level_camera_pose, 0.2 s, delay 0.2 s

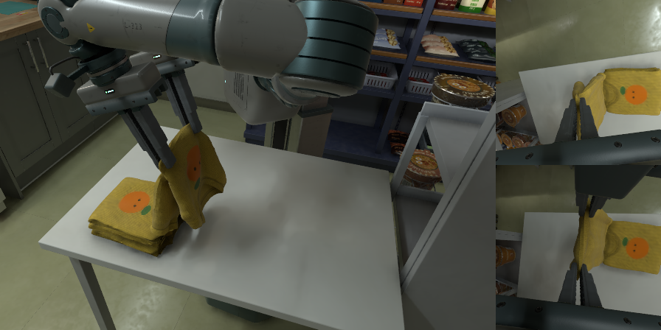R -96 360 597, 34 92 -20, -89 38 26, 7. L -130 361 479, 38 93 -3, -89 37 26, 7. Base. Camera 612, 3 60 80, 100 -5 0
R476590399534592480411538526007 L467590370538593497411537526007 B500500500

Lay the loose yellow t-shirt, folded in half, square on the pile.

R483590397535592483410538521006 L476590368538593500409537520007 B502503473
